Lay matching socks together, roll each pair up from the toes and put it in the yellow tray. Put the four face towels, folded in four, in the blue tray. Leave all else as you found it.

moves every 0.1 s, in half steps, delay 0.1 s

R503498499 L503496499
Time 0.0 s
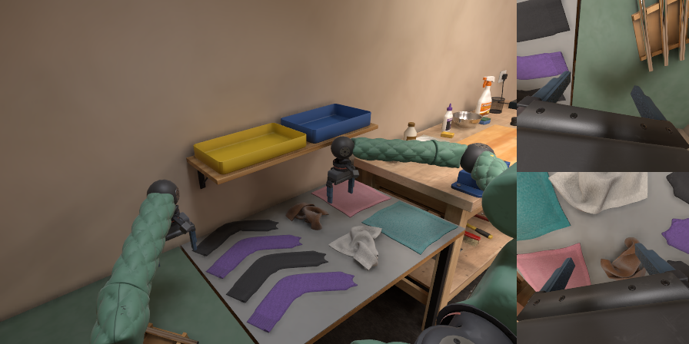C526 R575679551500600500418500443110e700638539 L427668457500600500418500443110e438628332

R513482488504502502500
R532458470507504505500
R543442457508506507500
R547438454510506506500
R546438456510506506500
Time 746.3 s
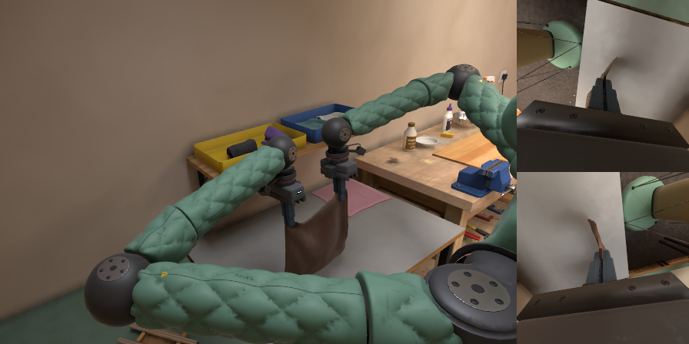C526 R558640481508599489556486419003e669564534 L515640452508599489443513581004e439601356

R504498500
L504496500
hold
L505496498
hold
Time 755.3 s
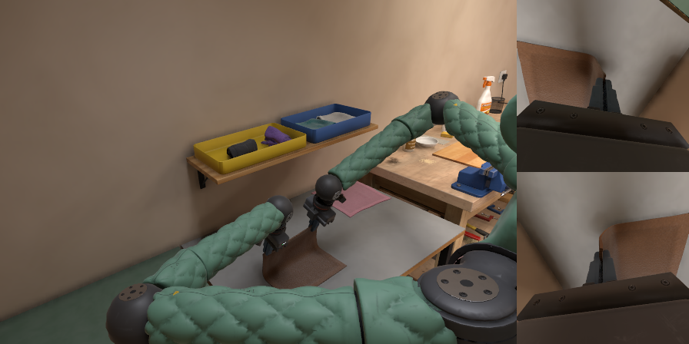C526 R540689513478593528557536426003e660587539 L497687480479593529443464574004e440623360

R527500470517500511500e500506500 L527498466516500513500
R525508469516502513500e498518504 L527508466516500513500
R527514470516502513500e497528503 L530516465514500512500
R527512470516500513500 L529512466516500515500
R528516468517500511500 L530516465516500515500
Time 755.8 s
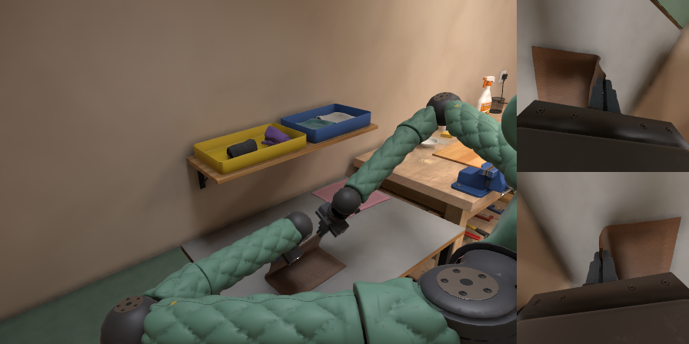C526 R547690505468585542551553432003e662588540 L504689471469585542448447568004e439625355

R525512469517500511500 L527512466516498513500
R524518473515500510500 L524518469513498510500
R522522477513500510500 L521524474511500509500
R519524480511500509500 L520526478511500509500
R519524480510500508500e485530500 L520526478511500509500
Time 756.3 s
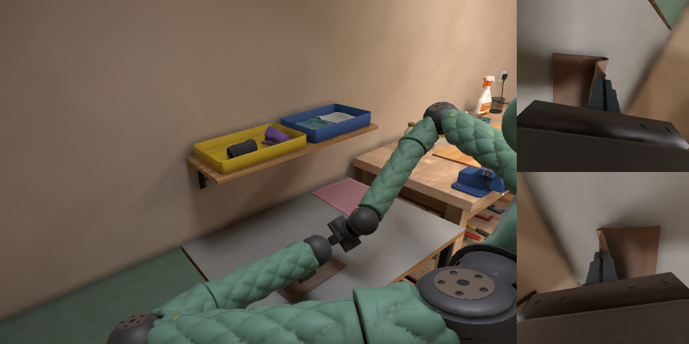C526 R553695497460576552546566440003e661597541 L510694463461576552454435560004e440632351

R519524480510500508500e485530500 L521526476510500508500
R518522477510500508500 L519524475509500510500
R516524481509500506500 L517526479508500507500e506524502
R513522488507500505500 L512526486507500505500e507518505
R510524491507500505500 L509526489505500504500
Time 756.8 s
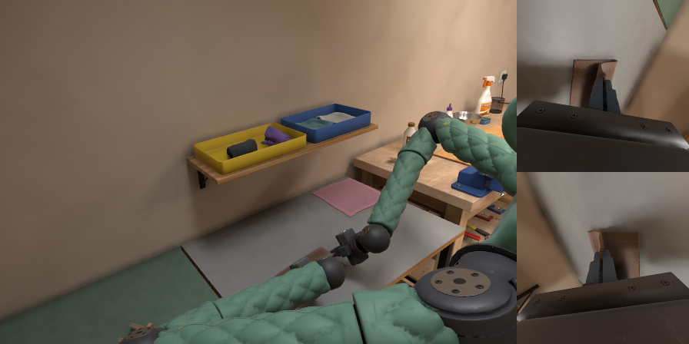C526 R556702492456569558542573445003e658605541 L515702458456568559458427554004e442640350

R510524491507502505500 L509526489505500504500
R510524491507502505500 L510526487505500504500
R510520491505500504500 L509524489505498504500
R507512492 L507516492
R505504498502500501500 L503504497501500503500
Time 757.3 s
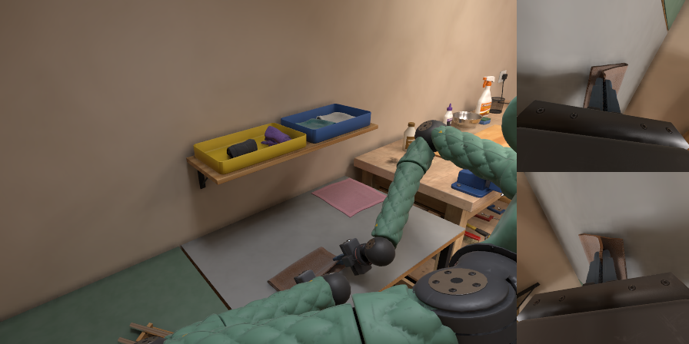C526 R558708490453564561539577449003e656613540 L516709455454564561460424551004e443645349

L503498499
hold
R503496499 L502494501
L496478505496500498500
L492464510494500498500
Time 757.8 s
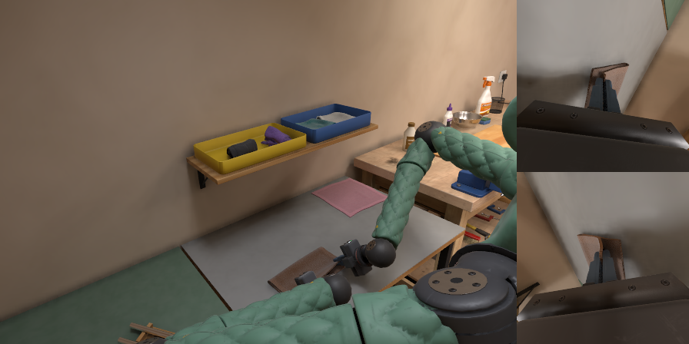C526 R558709490453564561539577449003e655614540 L517709455454564561461424551004e443646349

L490476513
L490498515
L494518510503498503500e501506509
L498524504505500504500
L501516498505500504500
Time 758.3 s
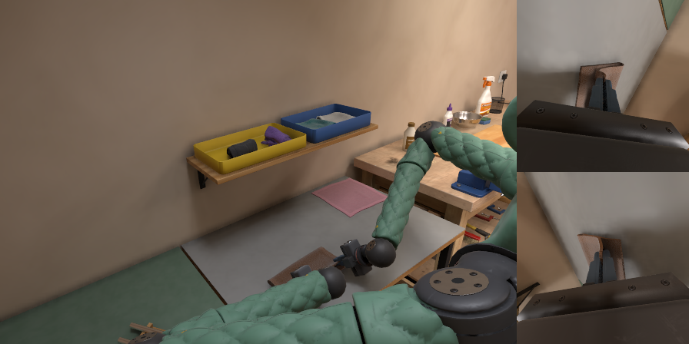C526 R558709490453564561539577449003e655614540 L514708458454565561460424552004e443643350

hold
L503498499
hold
R501494503 L502494501
R497478507497500497500e502474501 L495478507496500498500
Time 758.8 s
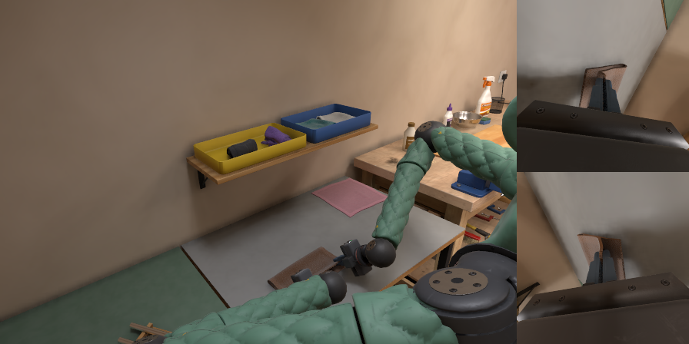C526 R558709490453564561539577449003e655614540 L514709458454564562461423551004e443645350

R490460513495500496500e507456503 L490460513493500495500
R486450518493500495500 L487450516493500495500
R485452520491500494500 L486450518491500494500
R483458526490500494500 L484456524490498494500
R480464528489502491500 L480464528488498493500
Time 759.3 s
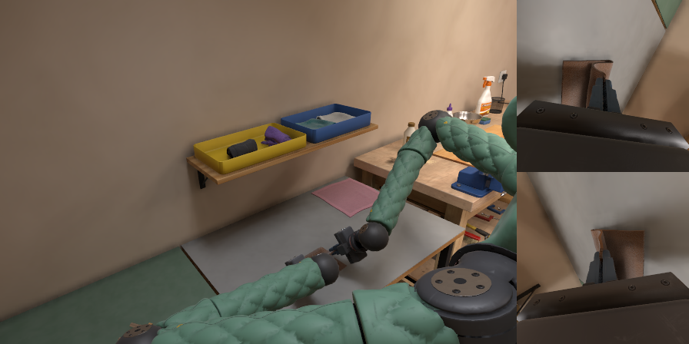C526 R555699494456570557542572445003e658604541 L511699462457570558458428555004e441638350

R477468530489500491500 L476468531489500491500
R477470530489500491500e505460498 L476468531489500491500e494462515
R479470530487500490500e504460495 L478470528487500490500
R481470525489500491500e503466497 L481472525489500491500
R498490506497500497500 L497488507496500498500
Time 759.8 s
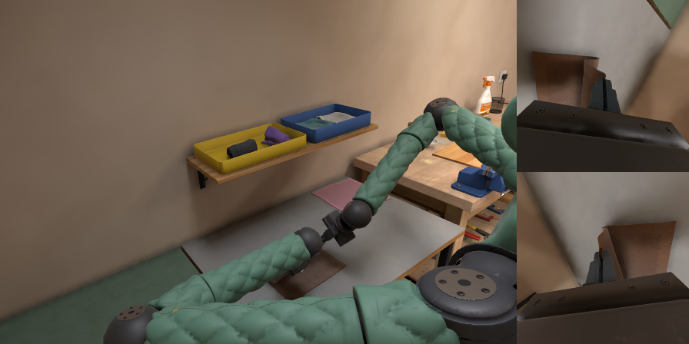C526 R548691502463579549548561437003e661593540 L504692471463579549452439563004e440629353

R513508488505500504500 L512508486503500503500
R522520477509500506500 L521520474508500507500
R523518475508500507500 L521520474510500508500
R524520473508500507500 L521518474508500507500
R523522475509500506500e488530502 L521520474508500507500
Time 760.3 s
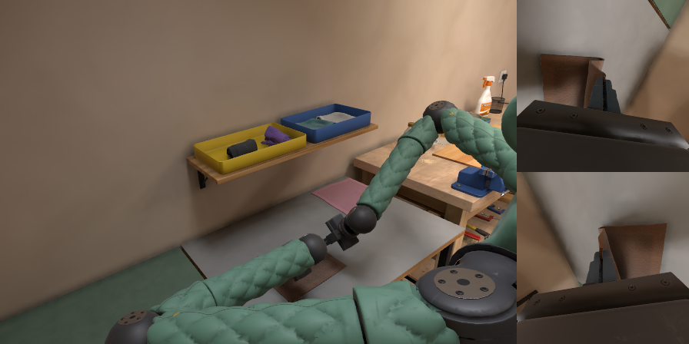C526 R551694498460576552546566440003e661595540 L507695467461575553454434560004e440631352

R520524478509500506500e483530500 L520522478508500507500
R516522481509500506500e485528500 L516524481509498506500
R516522483509500506500 L514524482509500506500
R518524483509502506500 L514522482508500507500
R514526486509502506500 L512524486506500507500
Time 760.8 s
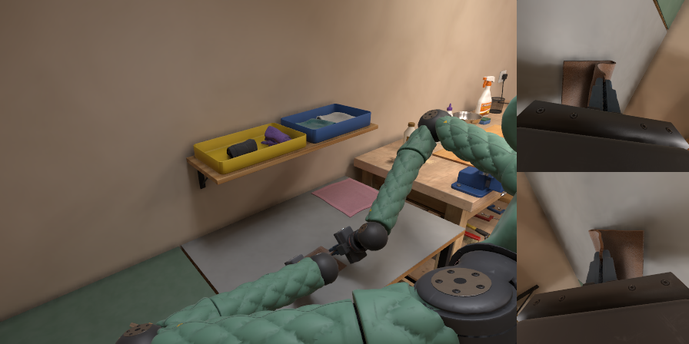C526 R555701493456569557542572445003e657603541 L511702461457569558458428555004e441638350

R513528488507500505500 L512528487507500505500
R513528490507500505500 L512530487507500505500
R511524489505500504500 L511524489504500506500e506518507
R507516492503500503500 L507514492503498503500
hold
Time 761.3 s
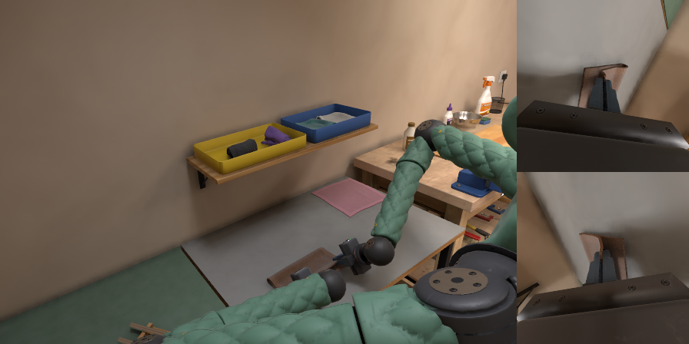C526 R558708490454565561539576448003e655612540 L514709458454564561461423551004e443644350

L503498499
hold
R503496499500500500510 L502498501499500502510
R502496501500500500505 L500496500499500502505
R501494503502500501504 L499494502500500500509
R501494503 L501492503
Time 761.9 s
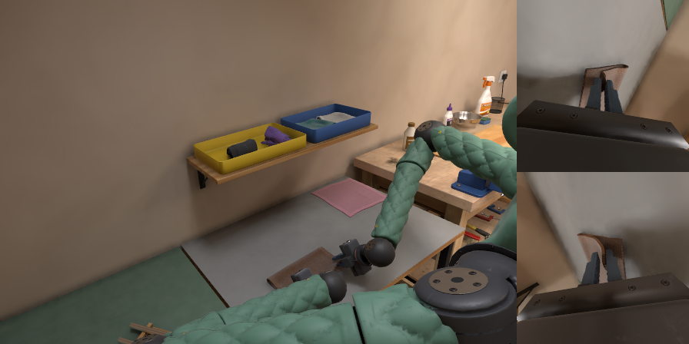C526 R558709490454565561539576449013e655613540 L514709458454564561461423551011e443645350

R499494502500500500513 L501494503500500500512
R499494502 L501494503
R499492502500500500507 L498492504500500500507
R499492502 L498492504
R501494503 L499494502
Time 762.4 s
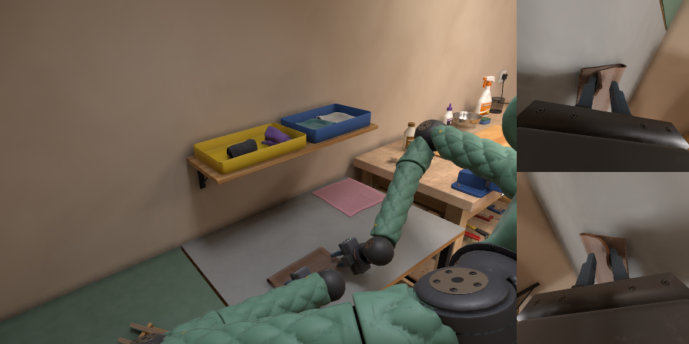C526 R557708491454564561539577449026e655612540 L513708459454564561461423551027e443644350

R510496506 L494496493
R520496510498500499500e535508504 L489496485498500499500
R523496512496500498500e550520503 L487496480496500498500
R525498512496500498500e554518505 L486498481
R525500512496500498500e544508503 L486498481496500498500
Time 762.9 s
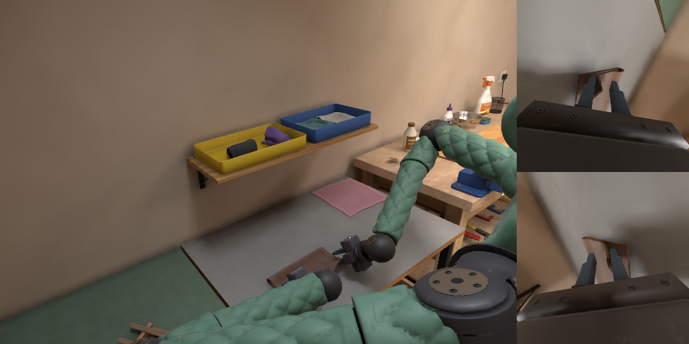C526 R560707493454565560540576448026e662613541 L511707457454565560460424552027e442642346

R523500512496500498503 L484500481
R523498512 L484498481497500497500
R523496512497500497505 L483496482495500496504
R521484517487500488500 L484484491487500490500e492466488
R515472521477500482500 L487472501478500485507e490454503
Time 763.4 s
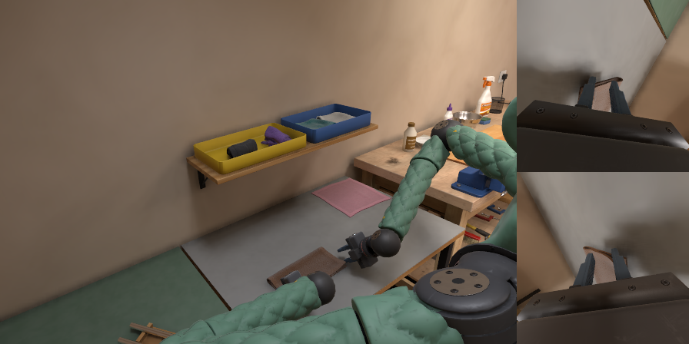C526 R566707496456568558541573446031e672613541 L506707452456568558458427554027e441639338

R512464524473500481500 L488464508473500481500e490450509
R510462523472500480505 L488462508472500478503e492452510
R512464524472500478500 L491462507472500478500
R511466522473500481500 L491464505473500481500
R506474513484500487500 L494474504484500487500
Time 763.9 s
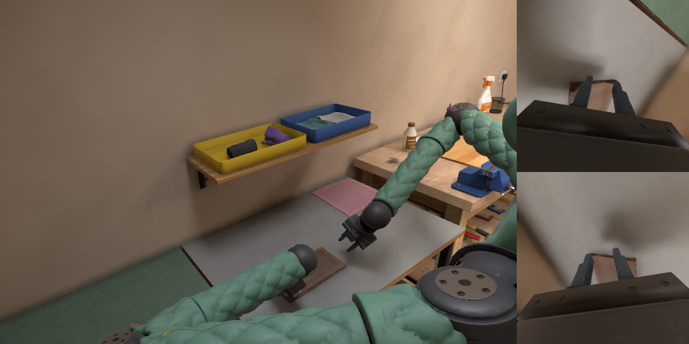C526 R569699502469586540552551431036e681597541 L502700454469586541447449568037e438627338

R503488503493500495500
hold
hold
hold
hold
R517496507494514498500e506496500 L517498511496488494500
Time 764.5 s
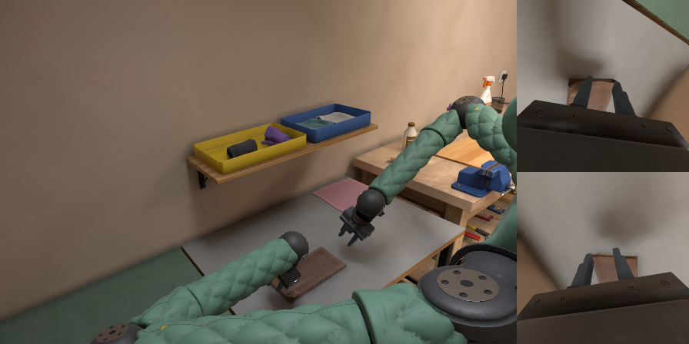C526 R569696504474591533555542428036e684593540 L501697454475590534445457572037e438624339

R530492517486526497503e519494497 L531496524492474488500
R535490521482532497500 L539496531491468485500
R535492521482532497504 L540496529491468485503
R534490518483532495500 L540498529492468484500
R532488517484532496500 L538494528493470484504
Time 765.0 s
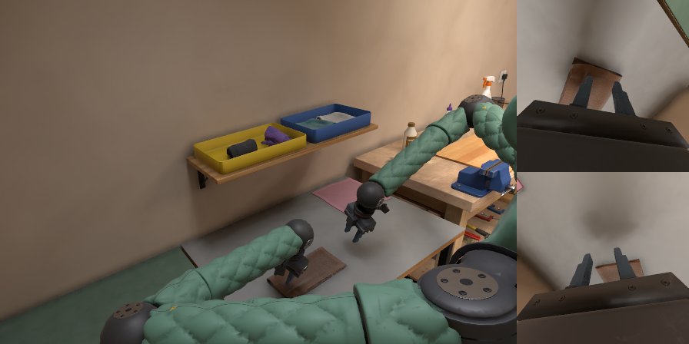C526 R576695508484595526537530412040e690592539 L509697461479595522425469559039e439626352

R533490515484532496500 L536496528493470486500
R533490515483530495500 L538496528491468485500e513514564
R532490517483530495500 L538498528492468484500e516516561
R532490517484532496504 L538496528492468484500e516514556
R533490515484532496500 L538496528492470484500e518520552
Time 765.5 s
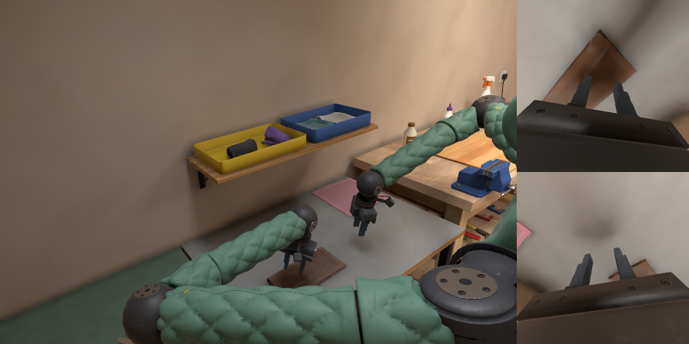C526 R585693513494599514510515402040e700593538 L519697469488599510408485536041e443630368

R531488515483530495505 L538494528493470486503
R530490517483532495500e524502495 L538496528493468486500
R528490516484532496500 L538496528493468486500
R524490514490532498500 L539504531495468491500
R518492514493534501500 L541512532498468499500
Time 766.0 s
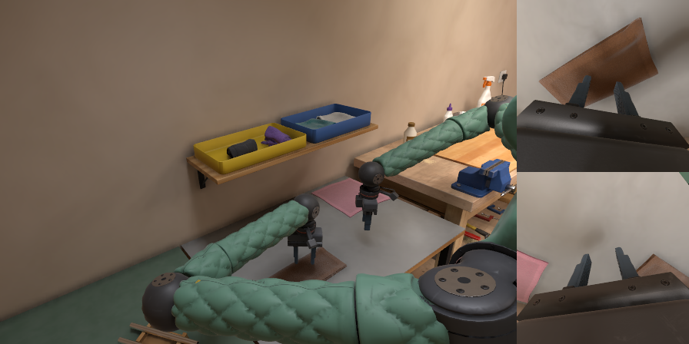C526 R593691518500600501482501402045e710593535 L529696477499600500400499508044e447635380

R516494513497536503500 L543516533500468504500
R516494513497536501503 L542514534500468506500
R516492513497534501500e512502496 L543514533500468506500e533518563
R516492513497534501500e513500494 L541514532500468506500e535518562
R516492513497534501500 L542514530500468504500e537520558
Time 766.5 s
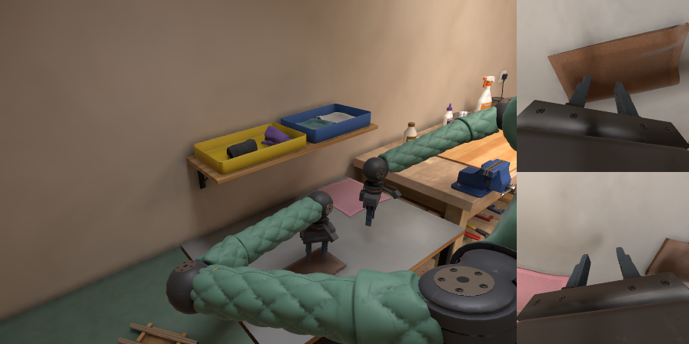C526 R597690522498600497451496413048e718595533 L540701486495600498403495478044e455640395

R516494513497536501500 L544514531498468504500
R516492515499536502500 L543514533498468506500
R516494513499536502500 L542516534500468506500
R516494513497534501503 L543514533500468504500
R514494512497532501500 L540512529500470504500
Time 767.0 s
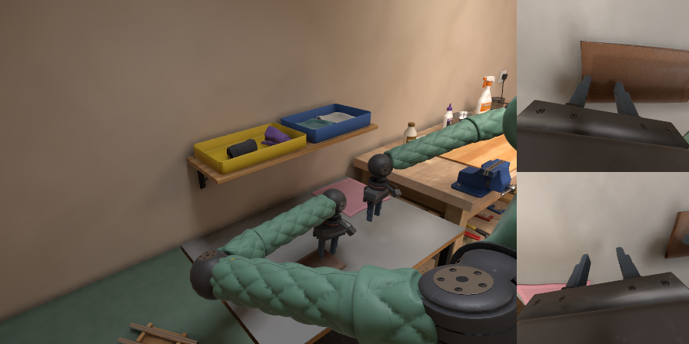C526 R602689526495600496426494433048e724595530 L552705495491599495414490451044e465645410

R508494507497520501500 L526506517501482503500
R502496501500508500500
L497498497500498500500
L497498497
hold
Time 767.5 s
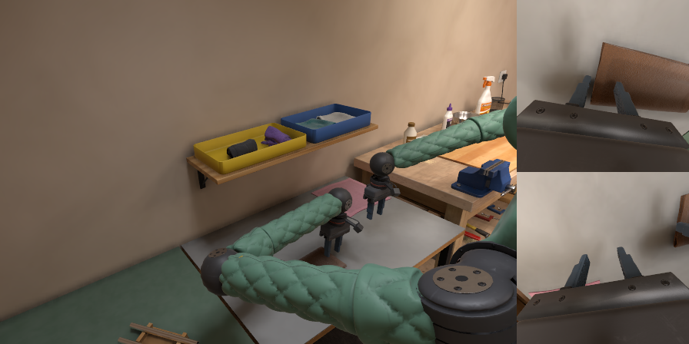C526 R603689528494600496418493443051e727596529 L556707499490599493420488441044e470648416

hold
hold
hold
L497496497
R497496497 L495498496
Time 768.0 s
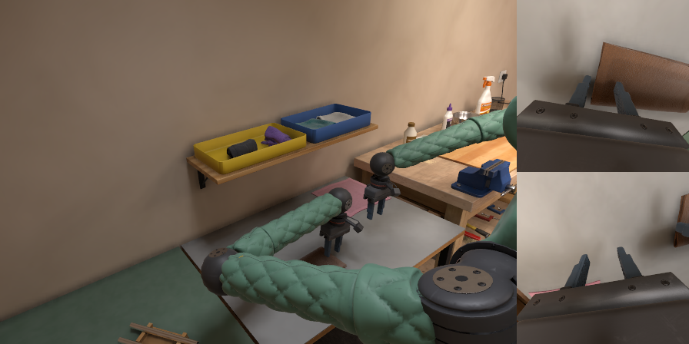C526 R603689528494600496418493443051e727596529 L556707499490599493420488441044e470648416

hold
L499498497
R500496496
hold
L501500498
L499508497
L499514497
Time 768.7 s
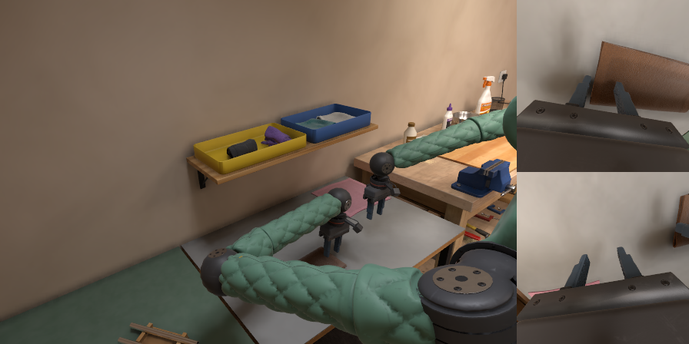C526 R603688528494600496418493443051e727596529 L556707499490599493420488441044e470648415

L499516497
L501516498
L502518496501500498500
L500514496501500498496e504506502
L497506497500500500500
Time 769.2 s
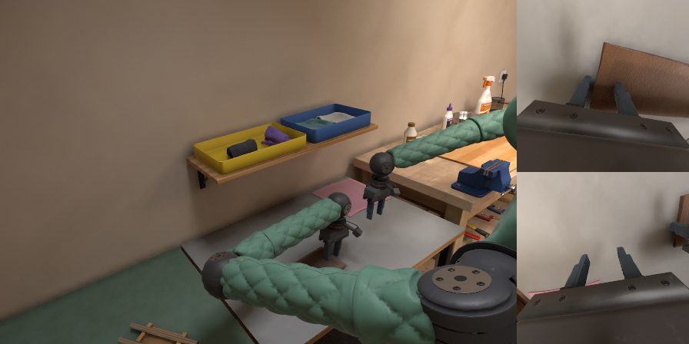C526 R603688528494600496418493443051e727596529 L556712499491599493420488441044e470651415

L495498496499500502494
L496500494498500504496
L496500494498500504494
L496500494
L496500494499500502496
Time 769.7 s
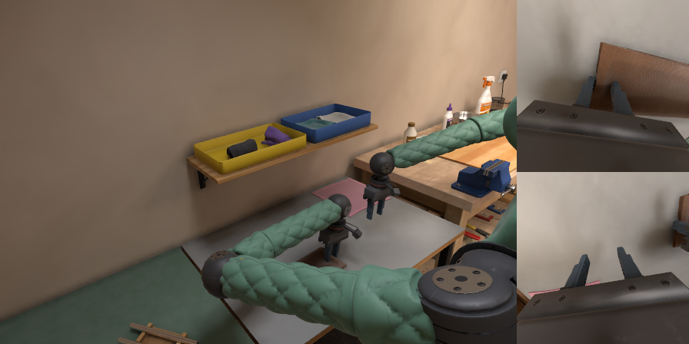C526 R603688528494600496418493443051e727596529 L555713498489599492420486441032e470650415

L496500494498500504500
L496500494497500503495
L494500493
L496500494499500502494
L494500493499500502500
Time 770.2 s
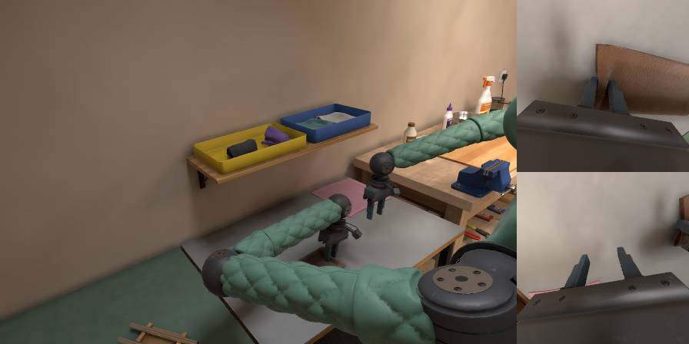C526 R603688528494600496418493443051e727596529 L554713497487599490421483442023e470649416

L496500494499500502495
L494500493498500504500
L494500493499500502496
L492500493
L492500493500500500496
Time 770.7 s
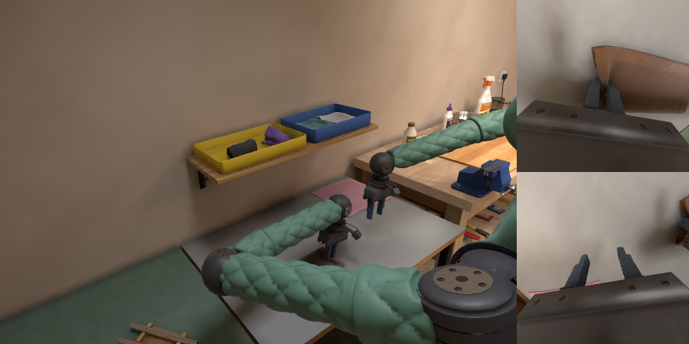C526 R603688528494600496418493443051e727596529 L553713496484598489421481442013e470649416

hold
hold
hold
L496486494502500494497
L493472491506500491504
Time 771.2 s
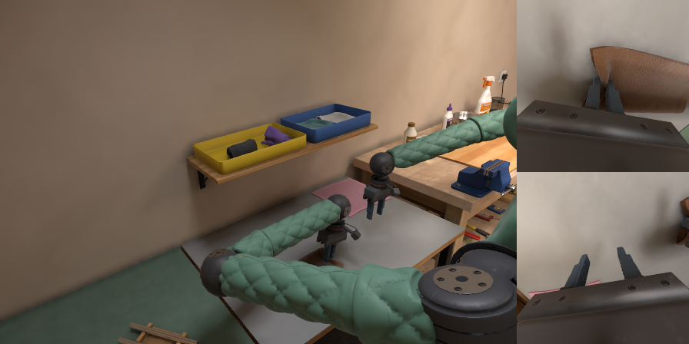C526 R603688528494600496418493443051e727596529 L552712496484598489421481442011e470648415

R499496497 L489466489508500490500
L491464490509500489504
L490462492509500489500
L490462492509500489500
L484464487510500487500
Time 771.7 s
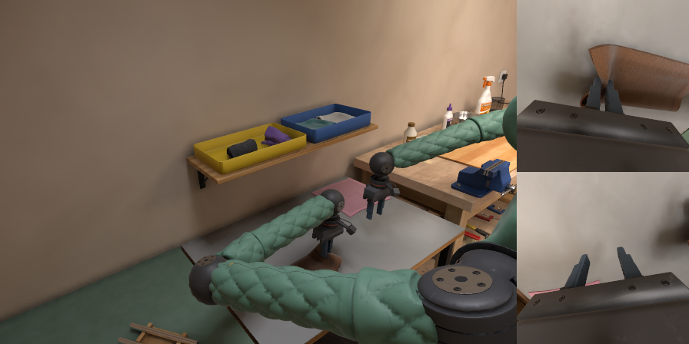C526 R603688528494600496418493443051e727596529 L550704494494600496420493441010e464647408

L480466481511500483500e469498449
L476468479515500480500e467500439
L476468479515500480500
L474468479515500480500
L476470479515500480500
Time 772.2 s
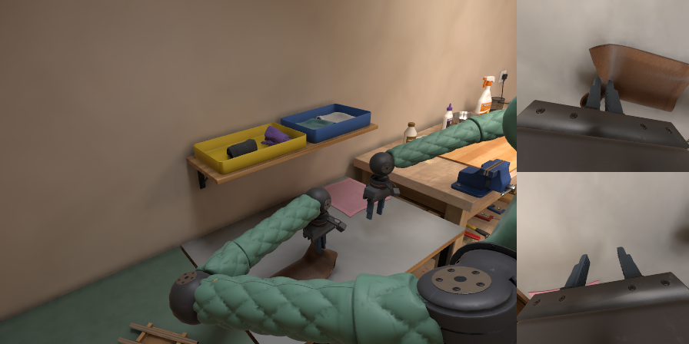C526 R603688528494600496418493443051e727596529 L544696490510599508420512441010e456646393

L474476479515500480500
L472484478514500482500
L469488475514500482500
L469486475514500482500
L471486475514500482500
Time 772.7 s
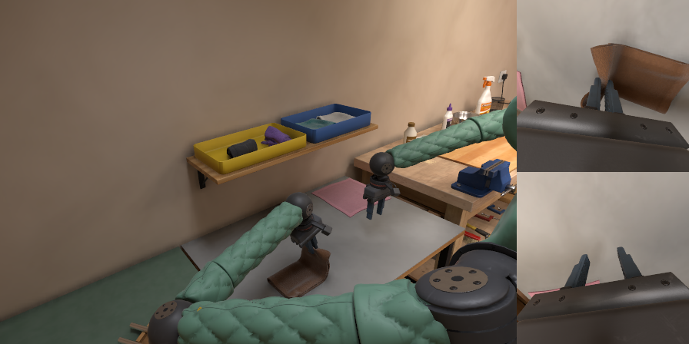C526 R603688528494600496418493443051e727596529 L537691484526594520424533444009e449649374

L472486478511500483504
L483492484507500488500
hold
L501498498
hold
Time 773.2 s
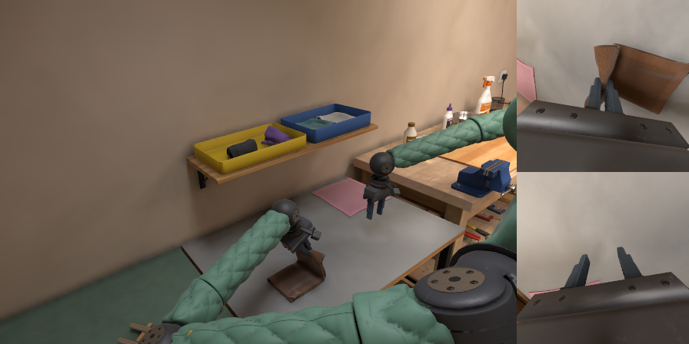C526 R603688528494600496418493443051e727597529 L532689481535590526428544447009e446650360

hold
hold
hold
L486504488505500493500
L472510478512500486500
L466512473514500482500e493510426
